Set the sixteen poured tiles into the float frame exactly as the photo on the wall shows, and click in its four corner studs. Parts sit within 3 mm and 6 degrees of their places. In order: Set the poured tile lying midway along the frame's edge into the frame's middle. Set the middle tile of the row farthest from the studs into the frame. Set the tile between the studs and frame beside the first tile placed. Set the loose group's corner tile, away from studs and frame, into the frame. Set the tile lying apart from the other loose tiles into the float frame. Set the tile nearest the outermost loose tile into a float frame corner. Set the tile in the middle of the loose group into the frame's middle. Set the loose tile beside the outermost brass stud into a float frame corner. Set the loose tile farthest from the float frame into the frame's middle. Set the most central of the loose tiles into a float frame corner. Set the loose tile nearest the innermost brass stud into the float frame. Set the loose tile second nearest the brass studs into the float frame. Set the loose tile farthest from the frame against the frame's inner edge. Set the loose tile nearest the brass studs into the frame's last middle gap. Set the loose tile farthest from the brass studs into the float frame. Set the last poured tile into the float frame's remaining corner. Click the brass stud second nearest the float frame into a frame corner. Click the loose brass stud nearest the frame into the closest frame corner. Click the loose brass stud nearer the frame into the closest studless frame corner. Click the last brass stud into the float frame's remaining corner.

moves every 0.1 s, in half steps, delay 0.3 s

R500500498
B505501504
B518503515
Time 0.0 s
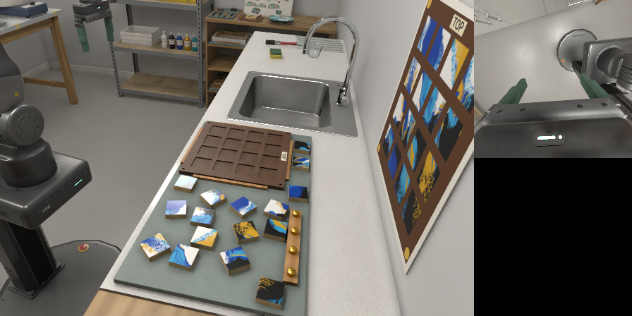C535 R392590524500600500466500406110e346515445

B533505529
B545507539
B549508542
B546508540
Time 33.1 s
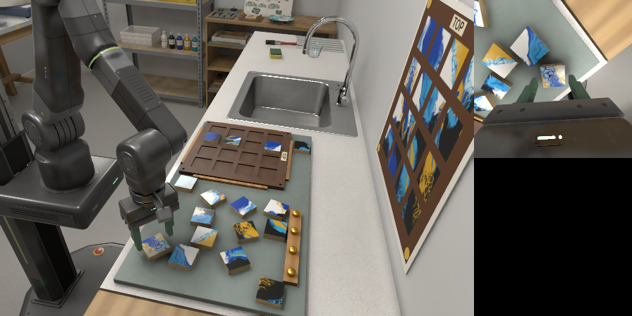C535 R460652377500600500421500439063e419526425

R498502502
hold
hold
hold
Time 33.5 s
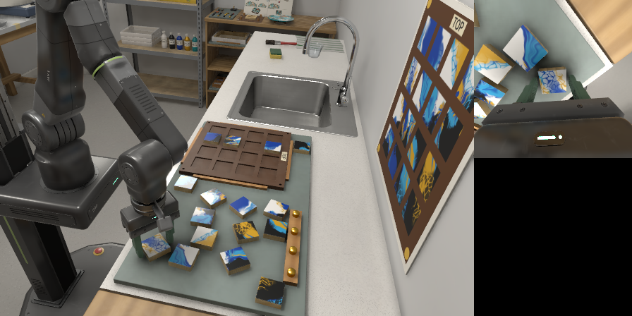C535 R460656377500600500421500439061e421527423

hold
R498488502
R500474504
R506462516500498500500
R516454534500494500500
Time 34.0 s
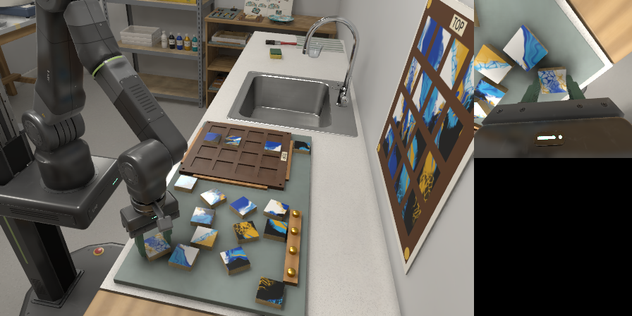C535 R460655377500600500421500439051e420527424

R531458564500490500500
R545468593500486500500
R553480607500482500500
R553490611502482500500
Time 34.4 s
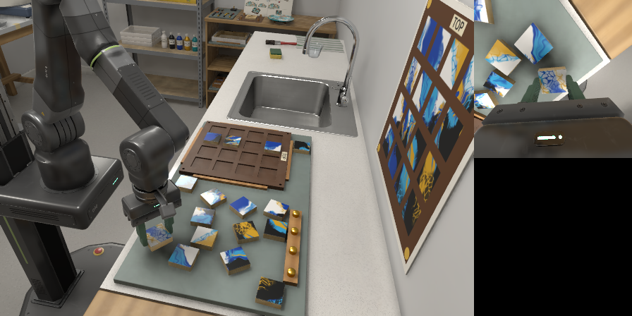C535 R463647382500600500422500437051e416523431

R553496611502482498500
R553498611502482498500
R553500611502482500500
R555500611500482500500
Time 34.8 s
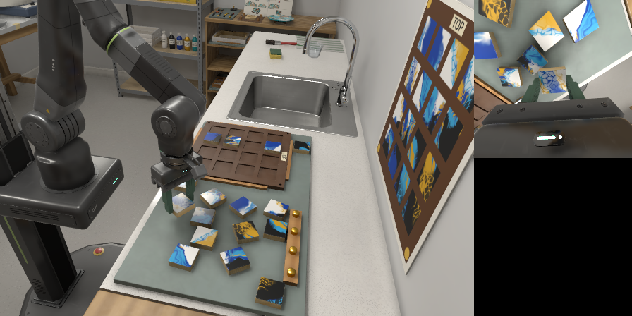C535 R474643405499600500431499427051e417522442

R555500611500482498500
R553500611502480498500
R555500609502480500500
R555500609502482500500
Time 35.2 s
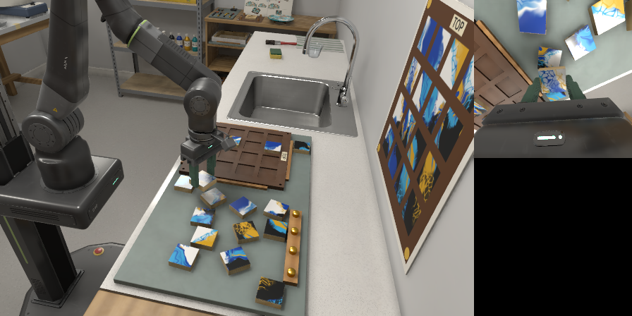C535 R487643430500600499442499419051e421523451

R555500609502482500500
R553500609502482500500
R553500611502482500500
R553500611500482498500
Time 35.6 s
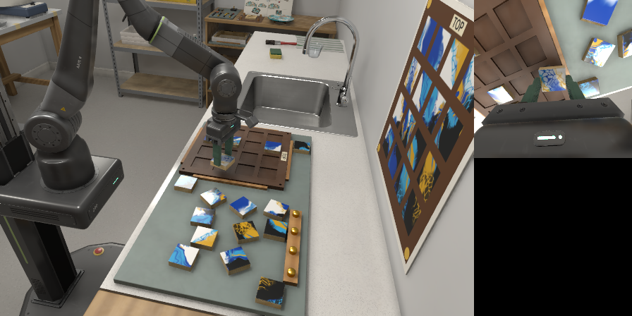C535 R499643454500600500454500411051e428527461

R553502609500482498500
R553506605502482500500
R547510595502484500500
R539514580502486498500
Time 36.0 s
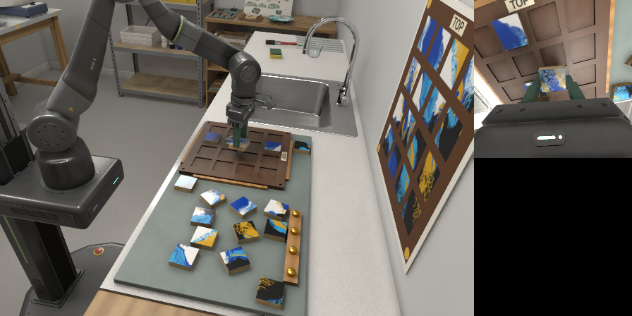C535 R512644482500600499469499405051e436533473

R527514556502490498500
R516514532500494500500
R506508514
hold
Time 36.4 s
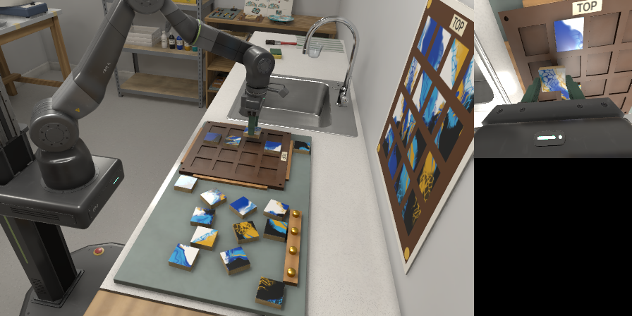C535 R521646499500600500479500402051e443541482

hold
hold
hold
R498498496
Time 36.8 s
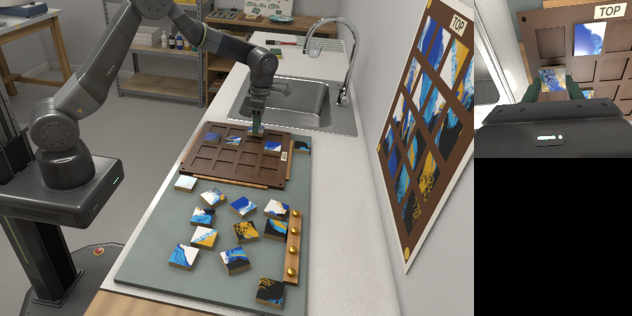C535 R523648502500600500480500402051e445543483

R496498494
hold
hold
hold
hold
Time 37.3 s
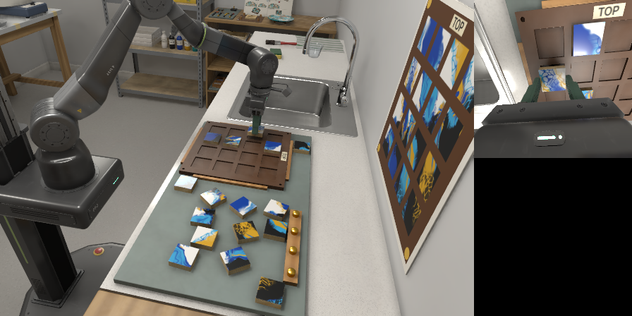C535 R522648501499600500480500402051e445543483

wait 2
R498504498
R498512498
R500512500
R498508500
R498504498
R498504498
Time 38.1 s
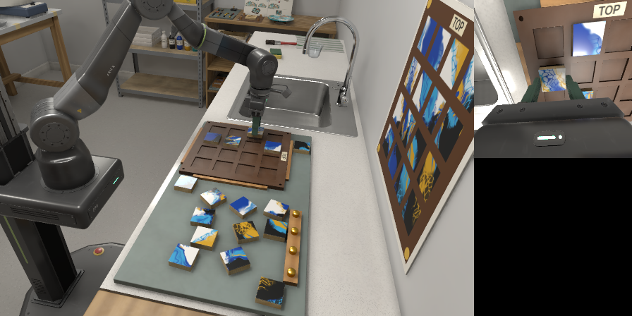C535 R522650501499600500480500402051e445543483

R498504498
R498504498
hold
hold
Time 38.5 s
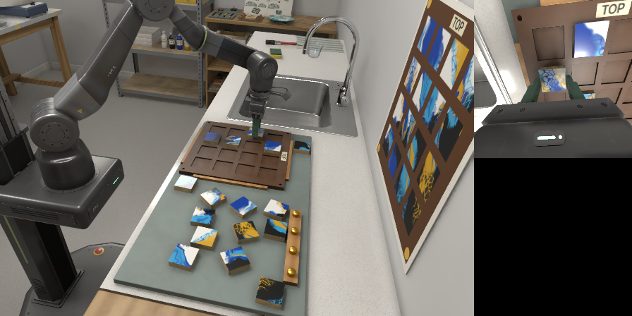C535 R523652501499600500480500402051e446544484

R498500498500500498510
R498500498500500498506
R498500498500500500500
hold
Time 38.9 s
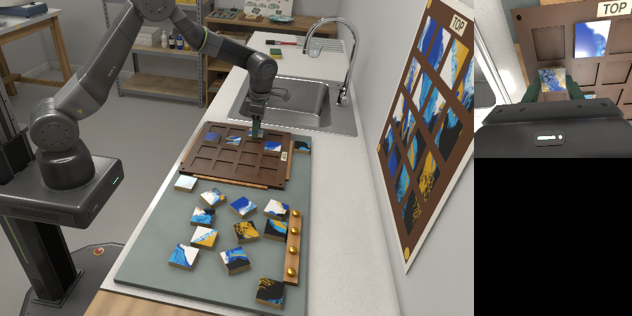C535 R523652501500600500480500402051e446544484

R498490500
R496476500
R504468496
R518468490
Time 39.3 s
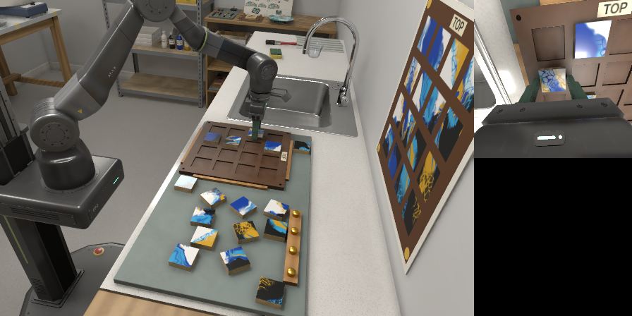C535 R523651501500600500480500402057e446544484

R544474481500500500506
R574480469500502500500
R594488461
R603496459500502500500
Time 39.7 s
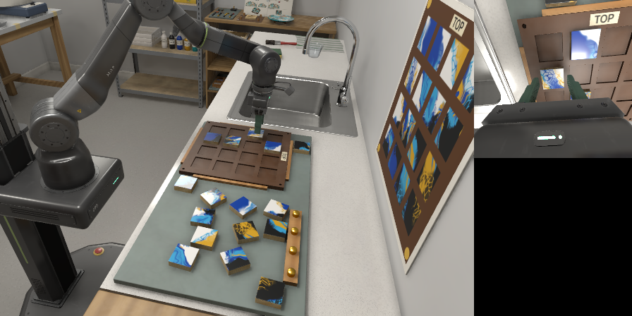C535 R528645500500600500480500402057e447544482

R598504461
R586512465500502498500
R566516473
R542516481
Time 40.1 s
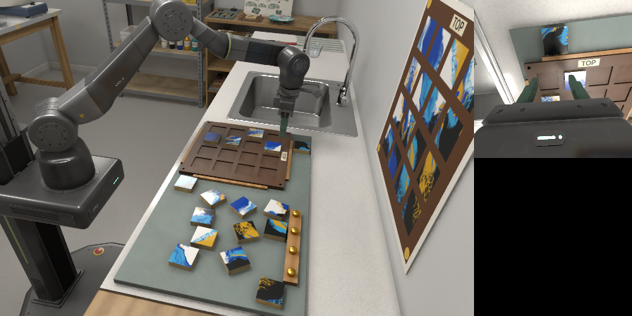C535 R550644491499600500479500402063e462559479

R522512488
hold
hold
hold
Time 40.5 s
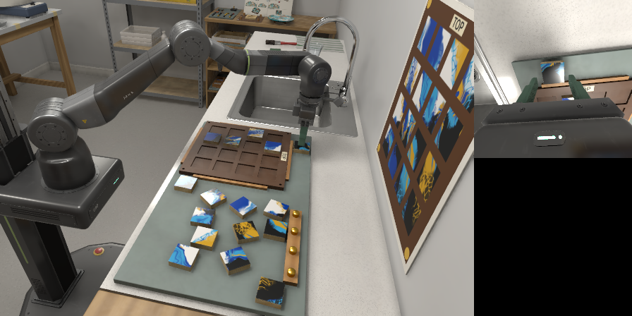C535 R561648487500600500478500402063e470571478

hold
R498518498
R498534498
R496534498
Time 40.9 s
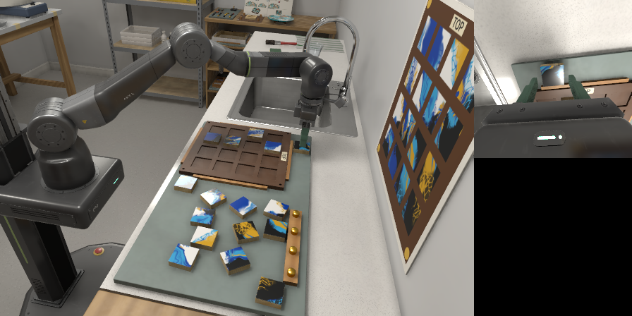C535 R561648487500600500478500402063e470571478

R496522498500500500477
R496510500
R498502500
hold
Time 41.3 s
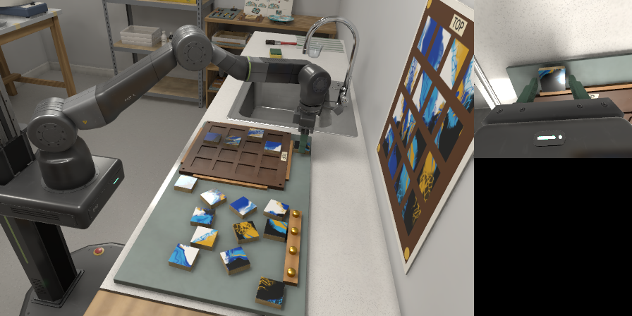C535 R561655487500600500478500402063e471573478

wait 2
R498496498
R498486498
R496474496
R486460490500490500500
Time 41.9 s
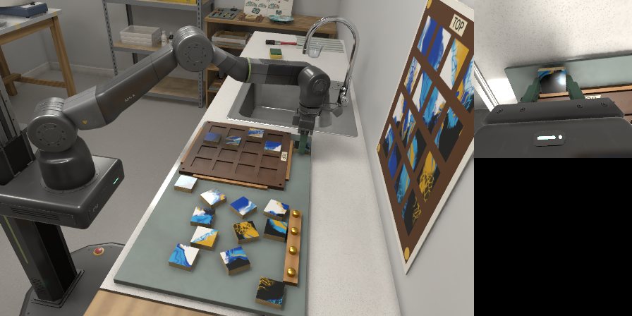C535 R561656487500600500478500402051e471574478

R472454480500476500500
R448458463502454500500
R429468449502436500500
R419478441500426500500
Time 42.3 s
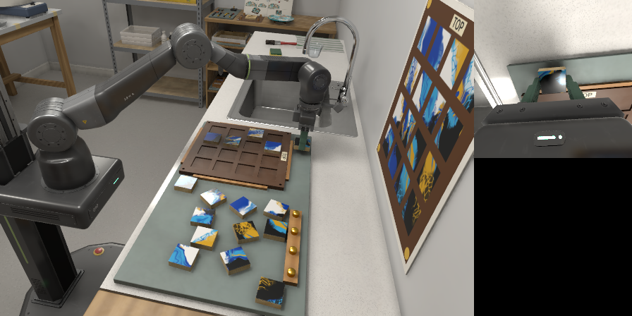C535 R559650485500600500484500401051e468567477

R415488439498422500500
R415494439500422502500
R415496437500422502500
R417500437500420500500
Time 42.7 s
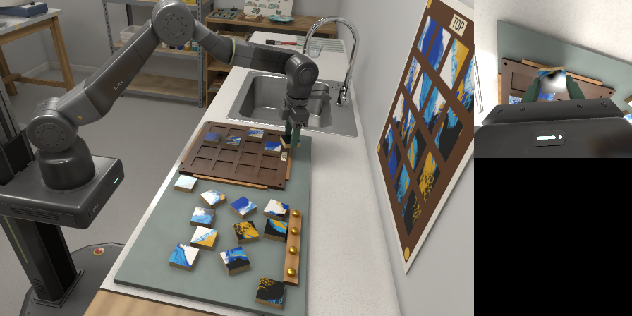C535 R544644474501600500533500406051e456549470

R417504441500422500500
R423510445500430500500
R435514453500440500500
R454516467498456500500
